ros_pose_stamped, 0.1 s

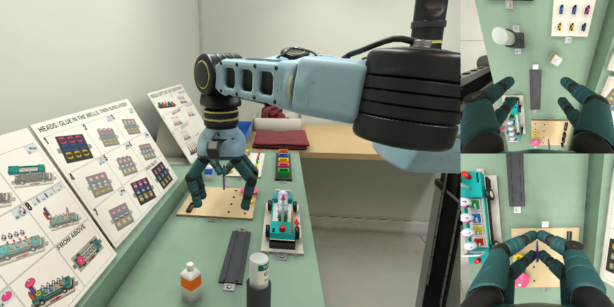R 513 -56 145, 1 23 -97, 100 1 1, 0, tips 18 -7 130, 19 7 130, -19 8 131, -19 -8 131. L 453 258 202, 0 0 -100, 100 2 0, 69, tips 19 43 131, 19 -43 131, -19 -43 131, -19 43 131. Base. Camera 345 814 450, 16 -95 -28, -99 -16 -1
right_pose: {position: {x: 0.5126, y: -0.0555, z: 0.1446}, orientation: {x: -0.698, y: -0.706, z: -0.087, w: 0.081}}
right_gripper: {position: 0.0000}
right_thumb: {thumb_x: 0.0185, thumb_y: -0.0066, thumb_z: 0.1303}
right_index: {index_x: 0.0186, index_y: 0.0066, index_z: 0.1304}
right_middle: {middle_x: -0.0186, middle_y: 0.0083, middle_z: 0.1311}
right_ring: {ring_x: -0.0186, ring_y: -0.0082, ring_z: 0.1311}
left_pose: {position: {x: 0.4530, y: 0.2584, z: 0.2016}, orientation: {x: 0.700, y: 0.714, z: -0.002, w: 0.000}}
left_gripper: {position: 0.0694}
left_thumb: {thumb_x: 0.0186, thumb_y: 0.0430, thumb_z: 0.1308}
left_index: {index_x: 0.0186, index_y: -0.0426, index_z: 0.1309}
left_middle: {middle_x: -0.0186, middle_y: -0.0428, middle_z: 0.1308}
left_ring: {ring_x: -0.0186, ring_y: 0.0429, ring_z: 0.1310}
base: {forward: 0.0000, left: 0.0000, turn_left: 0.000}

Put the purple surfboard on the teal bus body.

right_pose: {position: {x: 0.4669, y: -0.0073, z: 0.1440}, orientation: {x: -0.697, y: -0.706, z: -0.086, w: 0.086}}
right_thumb: {thumb_x: 0.0185, thumb_y: -0.0050, thumb_z: 0.1298}
right_index: {index_x: 0.0186, index_y: 0.0040, index_z: 0.1294}
right_middle: {middle_x: -0.0186, middle_y: 0.0036, middle_z: 0.1293}
right_ring: {ring_x: -0.0186, ring_y: -0.0035, ring_z: 0.1293}
left_pose: {position: {x: 0.4530, y: 0.2585, z: 0.2015}, orientation: {x: 0.700, y: 0.714, z: -0.001, w: 0.000}}
left_gripper: {position: 0.0695}
left_index: {index_x: 0.0186, index_y: -0.0424, index_z: 0.1309}
left_middle: {middle_x: -0.0186, middle_y: -0.0430, middle_z: 0.1307}
left_ring: {ring_x: -0.0186, ring_y: 0.0432, ring_z: 0.1310}
base: {forward: 0.0000, left: 0.0001, turn_left: 0.000}
